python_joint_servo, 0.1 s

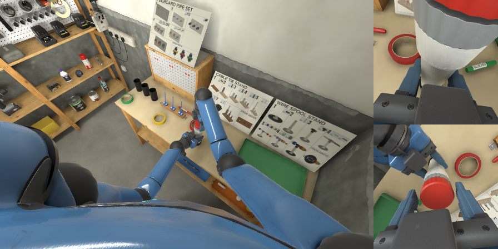R joints -28 35 69 0 -104 -92, 571 47 236, 0 0 -100, 87 50 0, 71. L joints -13 0 76 36 -23 -42, 571 48 100, 74 -41 -53, -48 -88 0, 49. Torso joints 831. Base. Camera 98 15 944, 53 12 -84, 22 -98 0
right.servo_j([-0.492, 0.615, 1.196, 0.000, -1.811, -1.599])
right.gripper.move(0.071)
left.servo_j([-0.231, -0.005, 1.329, 0.624, -0.398, -0.734])
left.gripper.move(0.049)
torso.move(0.831)
base.move(0.000, 0.000, 0.000)

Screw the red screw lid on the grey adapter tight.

right.servo_j([-0.491, 0.619, 1.188, 0.000, -1.807, -1.817])
right.gripper.move(0.031)
left.servo_j([-0.231, -0.003, 1.326, 0.628, -0.396, -0.738])
left.gripper.move(0.039)
base.move(0.000, 0.000, 0.001)
